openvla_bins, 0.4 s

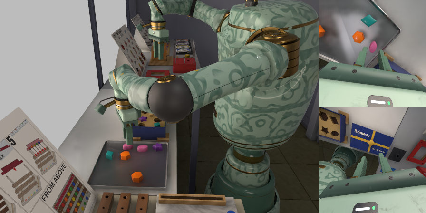R -5 -235 1169, 1 90 43, -47 -38 80, 36. L -106 105 846, 1 90 44, -36 -40 84, 32. Base. Camera 1367, -1 -90 -43

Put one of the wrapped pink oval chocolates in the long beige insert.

128 128 128 128 128 128 83 128 135 131 128 127 128 74 128 128 128
